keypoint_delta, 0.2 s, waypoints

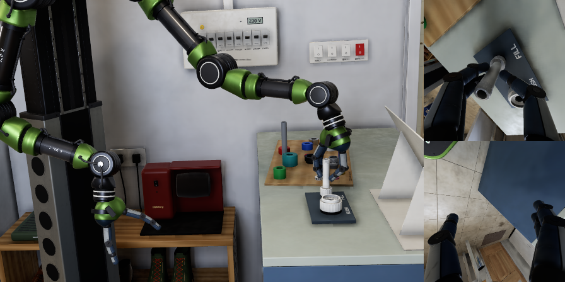R -250 666 1458, 55 83 -4, 78 -50 38, 126, tips 0 -75 146, 12 74 147, -12 74 147. L 307 534 1571, -17 97 17, 69 24 -68, 16, tips 0 18 146, 12 -17 147, -12 -15 147. Base. Camera 1500, -1 26 97, 100 5 0

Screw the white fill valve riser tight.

R500500500500501501500500499t500500500i500500500m500500500 L499500499490497513514505492t500492497i500507497m500507498 B500500500
